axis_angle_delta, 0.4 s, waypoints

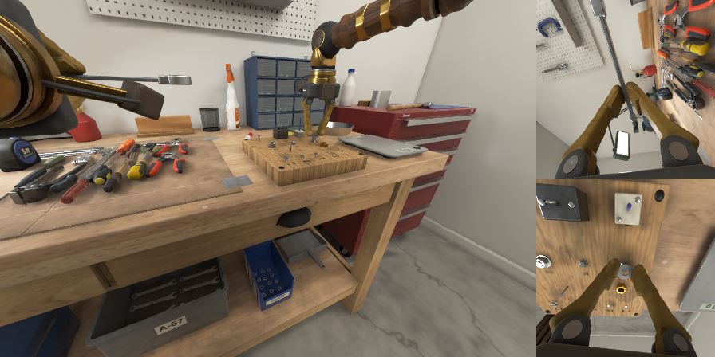R 603 -372 67, 3 0 -100, -20 -98 0, 20. L 482 81 183, 100 5 0, 0 0 -100, 4. Camera 173 -37 172, 82 -36 -44, -40 -92 1

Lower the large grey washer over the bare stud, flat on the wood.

right position: 0.1 0.2 -0.4; rotation: -0.39 0.06 0.92 0.6; gripper: 1.9
left position: 0.0 -0.1 0.0; rotation: -0.98 -0.19 -0.08 0.1; gripper: 0.0
